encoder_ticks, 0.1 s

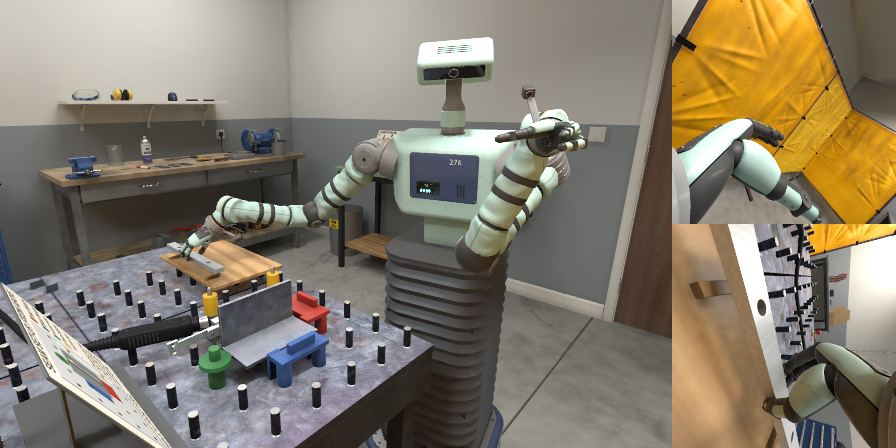R joints 3 43 33 86 39 -70 -6, 382 -712 853, -12 -57 -82, 98 -20 0, 25, tips 13 20 104, 18 57 105, 3 57 106. L joints 61 -10 30 135 21 -107 97, 532 258 1267, 88 -46 -8, -47 -88 -5, 81, tips 13 10 103, 18 -89 104, 3 -89 105. Torso joints 250. Base. Camera 1181 337 1313, -81 -51 -28, -53 85 -1
2083,2538,2427,3024,2489,1251,1984,25,13,20,104,18,57,105,3,57,106,2742,1932,2387,3579,2285,835,3149,81,13,10,103,18,-89,104,3,-89,105,250,0,0,2048

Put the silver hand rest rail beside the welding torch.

2055,2549,2425,3085,2562,1232,1948,10,14,38,99,17,45,102,4,49,103,2742,1932,2387,3579,2286,835,3149,81,13,10,103,18,-89,104,3,-89,105,250,0,0,2048
